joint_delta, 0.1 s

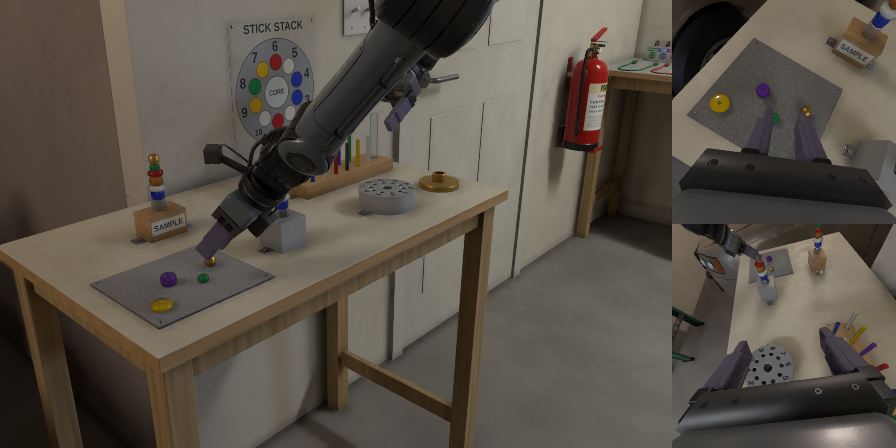R joints 48 47 -92 92 -16 12 -137, 442 -75 171, 17 81 -57, 98 -21 -1, 94. L joints 1 52 -46 87 6 -31 -110, 460 411 63, 65 12 -75, 18 -98 0, 32. Torso joints 672. Base. Camera -189 1100 469, 48 -79 -37, -85 -52 -1

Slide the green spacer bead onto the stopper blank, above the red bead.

L511484504464498504509500 B500500500
